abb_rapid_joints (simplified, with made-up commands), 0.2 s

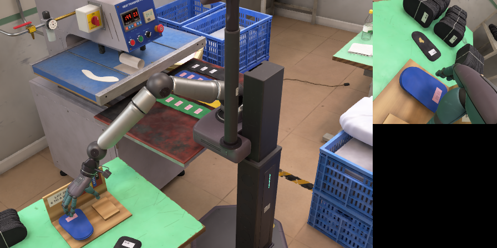R joints -71 66 -4 62 40 21 -49, 266 674 100, 0 0 -100, 7 100 0, 96, tips 16 -18 120, 21 107 123, 4 112 122, -13 113 119, -28 110 98. Torso joints 723. Base. Camera -865 1188 1296, 58 -57 -58, -72 -69 -5
MoveAbsJ [-71.4,65.7,-4.4,61.8,39.8,20.8,-48.8], v10, fine, tool0;
g_MoveTo 96.0;
Set_thumb [15.6,-18.0,119.8];
Set_index [20.7,107.5,123.5];
Set_middle [4.0,112.2,122.5];
Set_ring [-12.8,112.7,118.9];
Set_little [-28.4,110.0,98.4];
Set_torso [722.7];
Set_base [0.0,0.0,0.0];

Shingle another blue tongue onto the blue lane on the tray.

MoveAbsJ [-72.4,70.5,-5.6,55.2,39.5,21.8,-46.6], v150, fine, tool0;
Set_thumb [15.4,-18.1,119.8];
Set_index [21.1,111.3,121.2];
Set_middle [4.1,112.4,122.4];
Set_ring [-12.7,112.9,118.8];
Set_little [-28.0,109.6,98.9];
Set_base [0.0,-0.1,0.0];
